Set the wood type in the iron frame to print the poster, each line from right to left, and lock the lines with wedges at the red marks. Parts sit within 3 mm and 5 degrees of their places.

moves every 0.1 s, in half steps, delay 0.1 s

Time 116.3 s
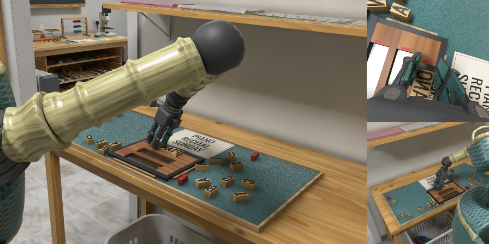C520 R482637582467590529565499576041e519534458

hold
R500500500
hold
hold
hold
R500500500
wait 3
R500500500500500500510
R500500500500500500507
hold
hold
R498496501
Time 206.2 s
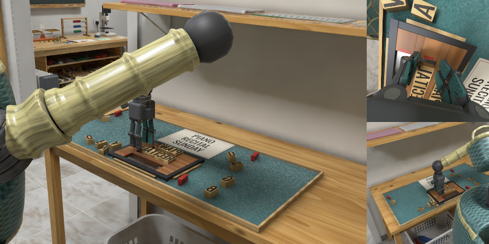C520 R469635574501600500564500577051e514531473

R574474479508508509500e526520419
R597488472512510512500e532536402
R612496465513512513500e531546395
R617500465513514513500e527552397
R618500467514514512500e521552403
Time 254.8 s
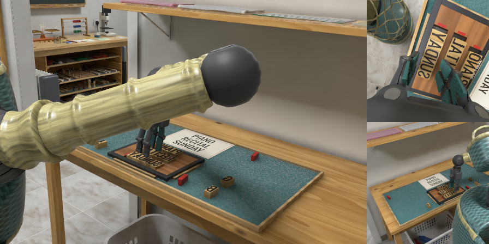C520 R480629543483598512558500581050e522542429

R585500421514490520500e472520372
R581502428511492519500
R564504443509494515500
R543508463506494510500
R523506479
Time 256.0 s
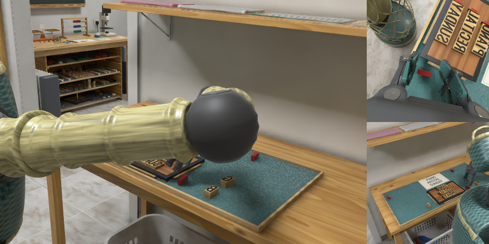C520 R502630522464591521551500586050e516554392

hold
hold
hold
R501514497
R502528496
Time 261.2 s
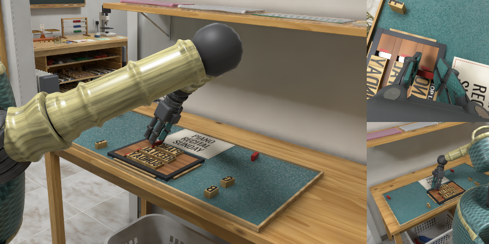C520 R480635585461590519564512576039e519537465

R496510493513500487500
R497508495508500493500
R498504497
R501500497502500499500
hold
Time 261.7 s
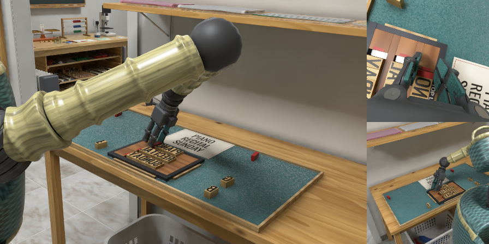C520 R479637584467590527564500577039e518533462

hold
R502502499499500498510
R502502499499500498506
R500500500
hold
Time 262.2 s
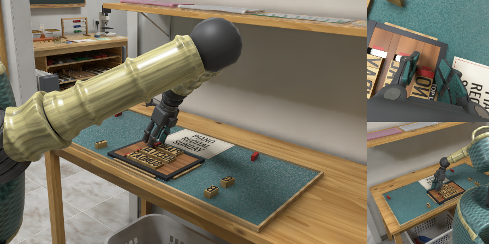C520 R479637584468591528564500577045e518533462

R498496501e503504498
R500486500
R500476500
R498478501
R497490502
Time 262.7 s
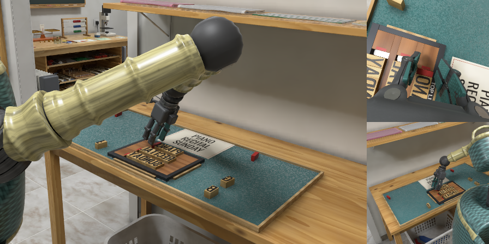C520 R479634584468591528564500577045e518533461

hold
R499500503498502501471
R498498501
R498498501500500500500
R500500500
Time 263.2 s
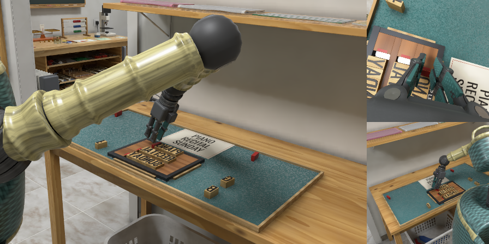C520 R478633584468591527565500576016e517532461

R500502500
R500508500
R498516501
R500520500
R499520498
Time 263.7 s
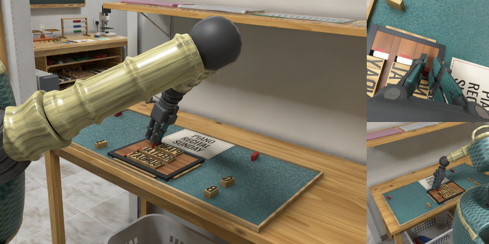C520 R478635585468591527565500576016e518533462

R499526498
R499532498
hold
hold
R499510498
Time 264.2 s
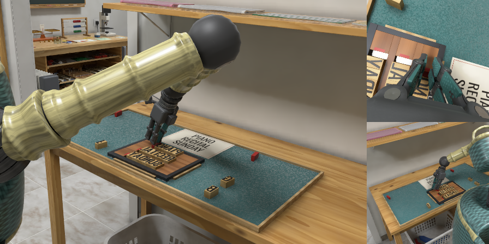C520 R478635585469591528565499576016e517532462

R502488499498500501534
R515470498e501496483
R534458494498498497500e501496478
R566472489494496494500
R595490487491496489500
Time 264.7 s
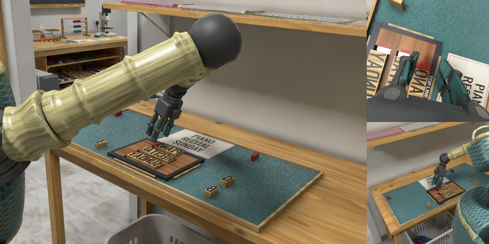C520 R484629583470592526564500577050e517531459

R615498485490496487500
R624500482489494486500e505508497
R629500481488494484500e505510501
R631500482488496484500e502508508
R629500481488496484500e501506513
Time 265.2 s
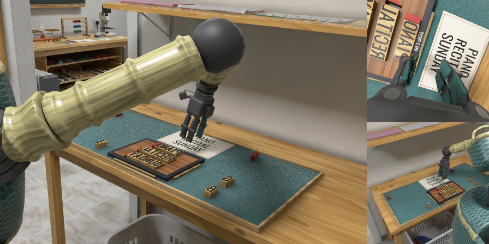C520 R513629579479596516561500580050e519533457

R629500481488494484500e500506516
R631500482490494483500e501506521
R630500483489494481500e503512524
R620504482490496483500
R606512486491496485500
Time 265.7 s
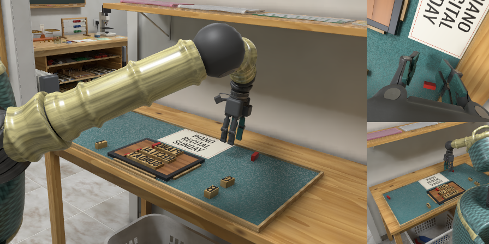C520 R548629574491599506557500582050e519536461

R577516489493496488500
R548516495495498491500
R521510497
R505502501
hold
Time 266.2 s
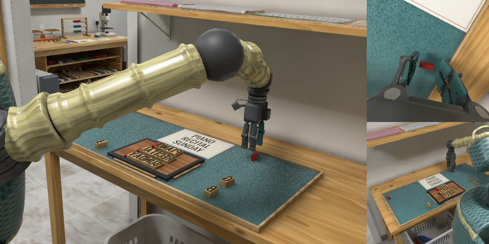C520 R566632571499600500555500584050e520539466

hold
hold
hold
R496512500500496500500
R494524501499494498500
R497530502
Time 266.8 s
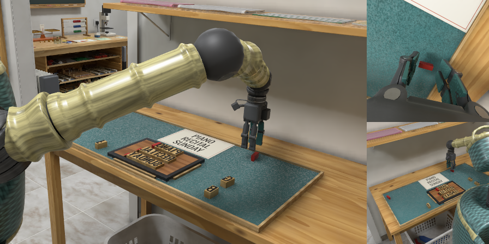C520 R566633572500600500554500584050e520540466

R498524501
R500520500
R500516500e507516496
R500510500e504510495
hold
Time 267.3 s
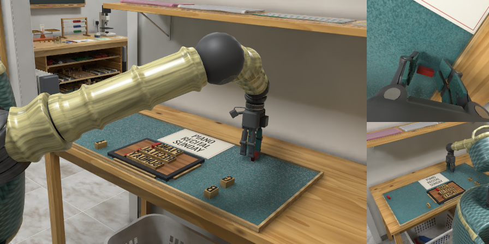C520 R566640572500600500553500585050e521542468

hold
R497496502502500499479
hold
hold
hold
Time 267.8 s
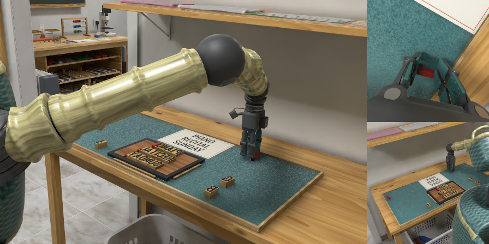C520 R566640572501600501553499585039e521542467

hold
hold
R500478500
R497458499
R488448500498500501500
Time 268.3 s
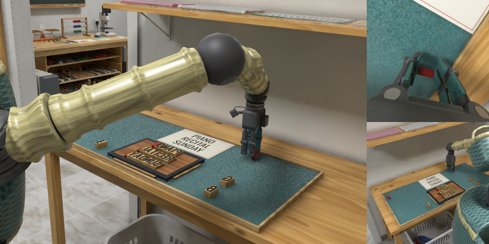C520 R566637572501600501553499585039e521542467

R475454501
R448466503498502501500
R416476504498504504500e487470487
R389484506497506502500e485466490
R374494508495506503500e483464499
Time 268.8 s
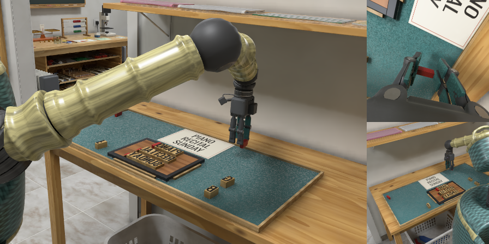C520 R552628572499600499554501584039e518534464

R367500507496506505500e481464507
R365500508496506505500e478466511
R367500507496506505500e477466516
R367498507496504505500e476466522
R365500508496504505500e474468527
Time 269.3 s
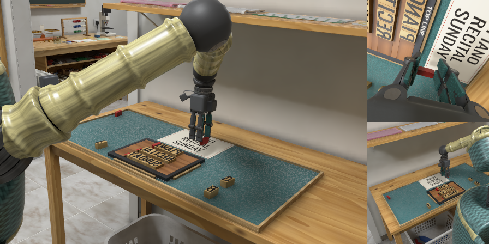C520 R516627574497600495559505581039e512523466

R365500508496506505500e473470533
R367500507496506505500e470470536
R369500506496506505500e470472539
R376506507496506505500e470478544
R387514507498504504500e473484544
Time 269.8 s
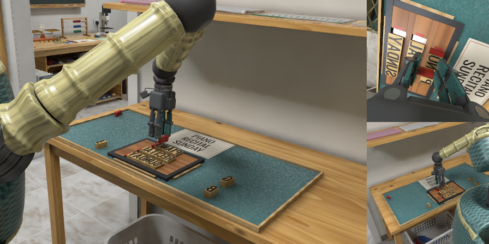C520 R480628576494600492562510578039e504514475

R420518506498504504500
R451518504
R478512502
hold
hold
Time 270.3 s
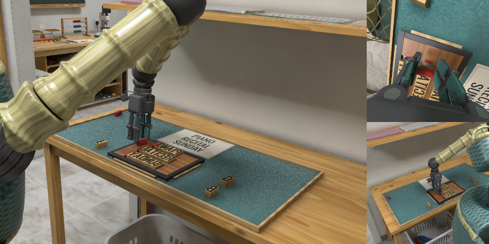C520 R465631577492599491564512576039e499512484

hold
R497512502
R495524503
R497526502
R501520502
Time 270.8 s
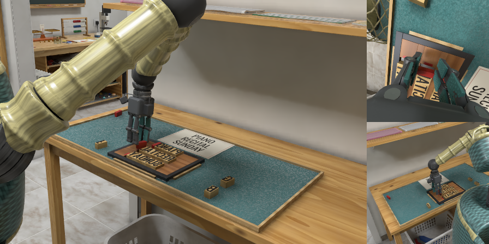C520 R464635577492599491564512576039e499513485

R502510503
R504504507501500497500
R501506502508500493500
R496510498514498489500e489480493
R497512495514498489500e487482494
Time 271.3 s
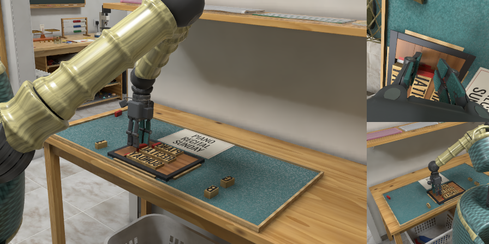C520 R465637578494600493564509576039e498513487

R498510497508500493500
R499504498
R499502498502500499500
hold
R500502500
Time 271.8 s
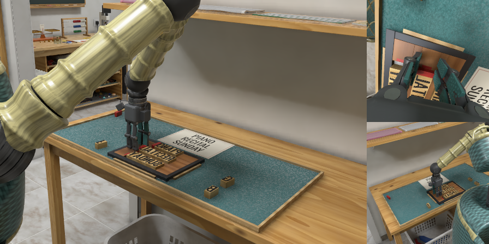C520 R464639577500600500564500577039e496509486

R500502500500500500510
R500502500500500500507
hold
hold
R498496501
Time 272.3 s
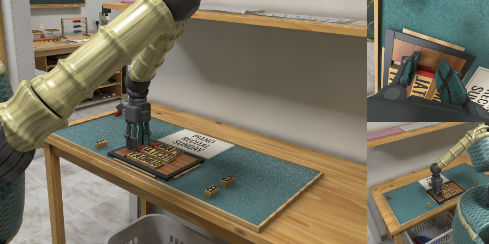C520 R464639577500600500564500577046e496509486

R500484500
R500474500
R498480501
hold
hold
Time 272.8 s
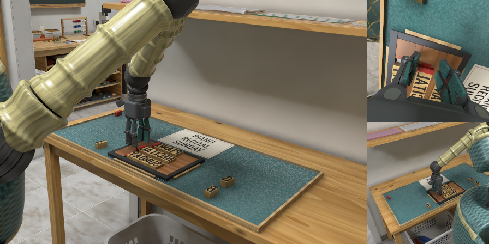C520 R464635577500600500564500577046e495508484

R498500501500500500470
hold
hold
hold
R500502500
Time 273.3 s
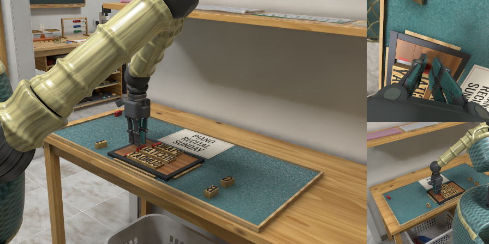C520 R464636577500600500564500577016e495508485

R500508500
R500516500
R500520500
R500518500
R500524500e506514510
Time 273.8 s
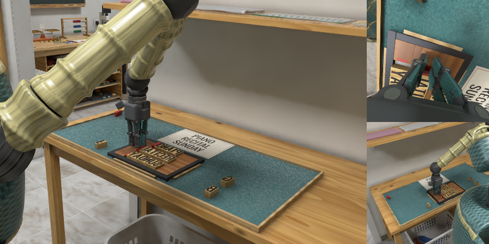C520 R464638577501600500564499577016e495508486

R500530500e509516511
R502532499
hold
hold
R502508499
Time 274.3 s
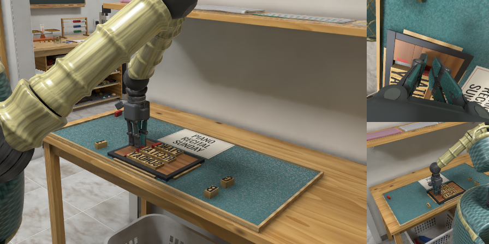C520 R464638577502600500564499577016e495508487

R501486502499500503534
R496468512501500502500
R489458528503498501500
R478472557501496502500e490506534
R471492585500494500500e484520568
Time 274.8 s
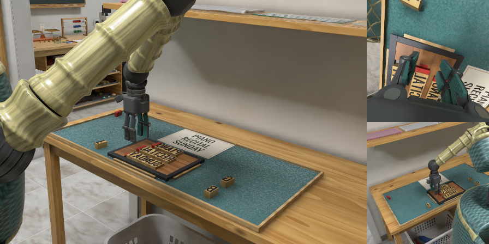C520 R462631581501600500563499577050e493507486

R464502603500494500500e475526587
R459500611500494500500e468528591
R458500613502494499500e465532593
R460502612502492499500
R460502612503492501500
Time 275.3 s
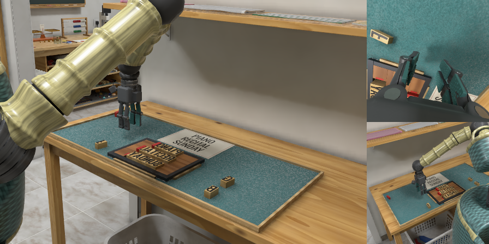C520 R452631610501600499559500581050e486514508

R458500613503492501500
R459500615502494499500e454546586
R459500615502494499500e453552584
R460502612502492499500e446554581
R458500613502492499500e439556581
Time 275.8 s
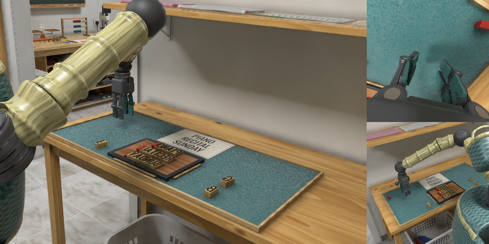C520 R441631640500600499553501585050e474526532

R458500613502494499500e433560580
R458500613503494501500e428564578
R461500607503494501500e424566571
R466500595503494498500e426566563
R476502568
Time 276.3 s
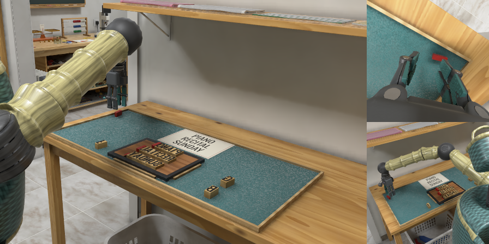C520 R430631670499600499548501588050e456543554

R485506541502498499500
R495504519502498499500
hold
hold
hold
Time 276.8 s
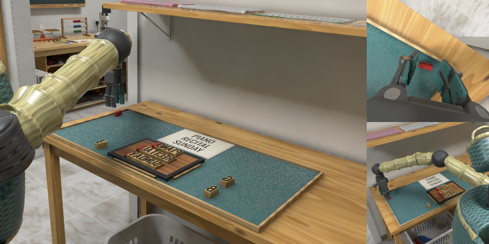C520 R428632678500600500546500589050e446552561

R499514498
R496528498501498502500
R497530499
R500524500
R500520500
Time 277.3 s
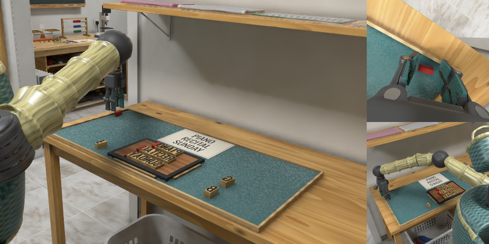C520 R427637677499600500545500589050e447554561

R498516501
R500508500
hold
hold
R500500500502500499479
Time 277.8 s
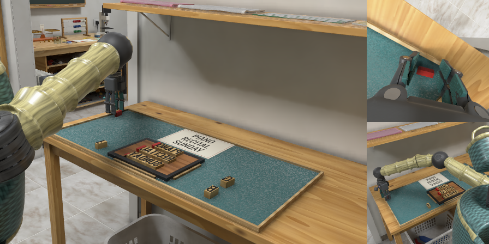C520 R427640677499600500545500589050e447555562

hold
hold
R499500498
hold
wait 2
R500478500
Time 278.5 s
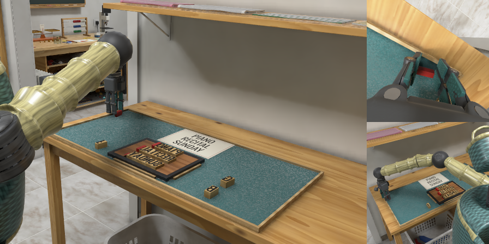C520 R427640677500600501545499589039e447555561

R499458498
R501448490497500499500
R506454478e516468481
R514464450498502501500e546450463
R523476418497506502500e566434442
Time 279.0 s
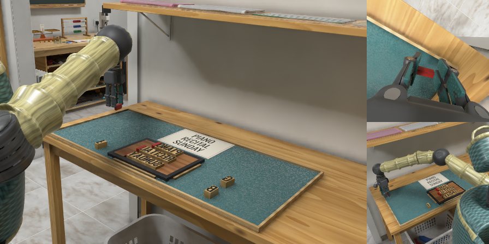C520 R428631675500600500545500589039e448549559

R529484392497508502500e578426428
R531494377495508503500
R531500369493508504500
R533500368493508504500
R531500369495508503500e565448410
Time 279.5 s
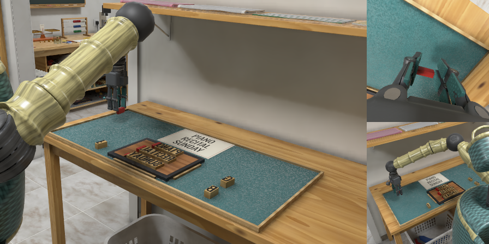C520 R434627650499600499550502587039e467529539

R531500369495508503500e564456408
R533500368493508504500e557458408
R533500368493508504500e553458405
R531500369495508503500e549464403
R531500369495508503500e545468401
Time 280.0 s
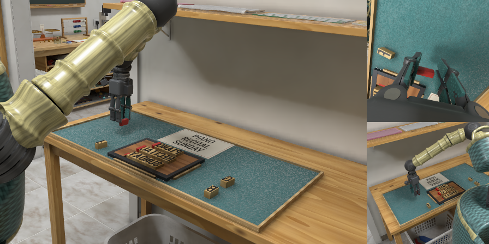C520 R443627612496600495556506582039e483516514

R531500369495508503500e543472400
R532502371495508503500e539476397
R530508379495508503500e536484404
R526516391495506503500e531492416
R518520421494504501500e523498444
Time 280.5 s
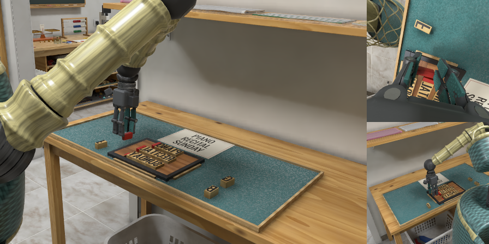C520 R452628577493600493562510578039e495508487

R511518452496504500500
R506510478
hold
hold
hold
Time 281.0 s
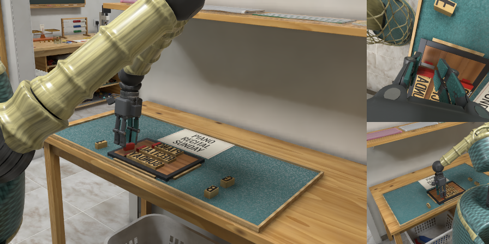C520 R455632565492599491564512576039e498508478

R500512500
R500524500
R501526502
R501520502
R502510503
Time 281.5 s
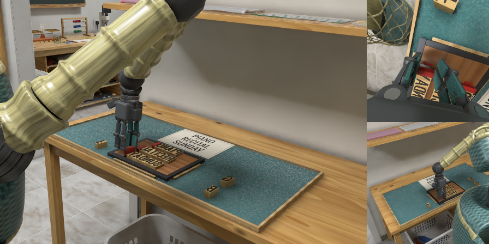C520 R455636565492599491564512576039e498509480

R503504505502498499500
R501506502509498495500
R496510498514500489500
R496512498513500490500
R496508498508500493500
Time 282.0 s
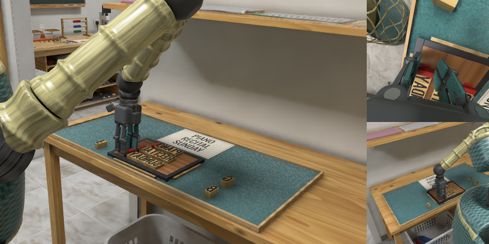C520 R455638565496600496564505577039e496507481

R499506498
hold
hold
R500500500
hold
hold
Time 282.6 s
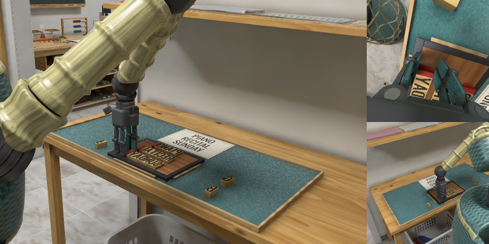C520 R455639565499600500564501577039e494505481

hold
R500500500500500500510
R500500500500500500506
hold
hold
R498494501
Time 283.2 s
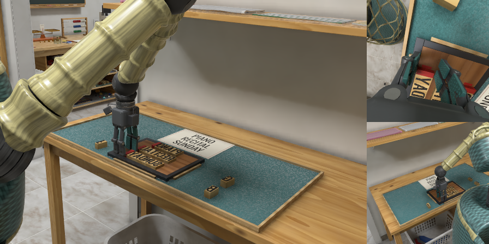C520 R455639565499600500564501577045e494505481

R500482500
R500476500
R498484501502500499500
hold
R499500503
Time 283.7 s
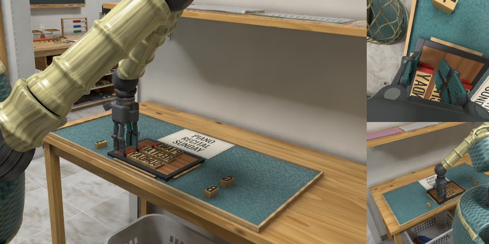C520 R455635565500600500564500577045e493503479

R499500503500500500471
hold
hold
hold
hold
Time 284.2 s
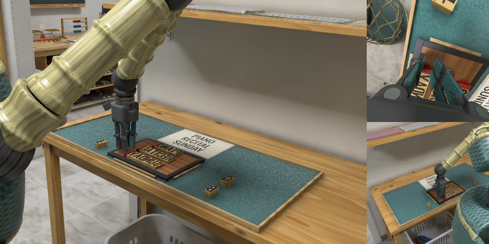C520 R455635566500600501564500577015e493503479

R500506500
R499516498
R499520498
R500518500
R500522500
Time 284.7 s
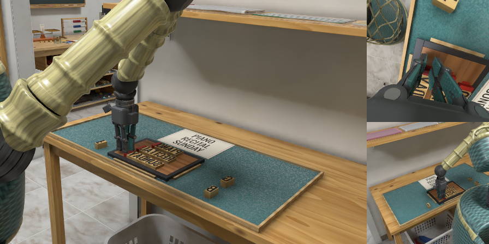C520 R454638565500600501564500577016e493504481

R500530500
R500532500
hold
hold
R502508499e514512492
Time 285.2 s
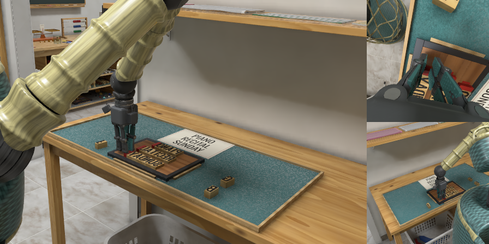C520 R454638565501600500564499577016e492503482

R504486500502500503540e514506477
R512466497502500503540e512498462
R523452496501500502540e512494453
R546454491500500500540e520500444
R569458487500500500540
